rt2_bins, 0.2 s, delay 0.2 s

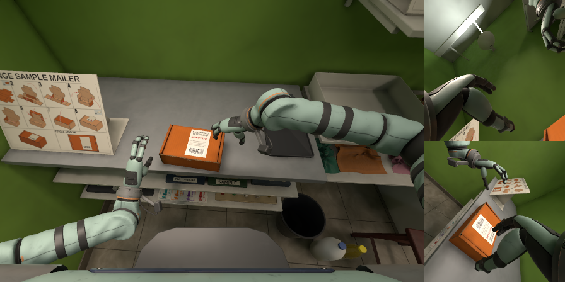R 408 -51 1054, 17 -4 -98, 30 95 1, 66, tips 13 0 105, 18 78 105, 3 79 105. L 374 194 1045, 95 -14 -27, -27 1 -96, 70, tips 13 2 105, 18 -80 105, 4 -81 106. Base. Head 0 54. Camera 69 1 1526, 57 0 -82, 0 -100 0

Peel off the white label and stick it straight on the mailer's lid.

1 128 128 128 128 128 128 47 128 128 128 128 128 128 128 128 128 128 128 128 128 128 128 33 128 128 128 128 128 128 128 128 128 128 128 128 128 128
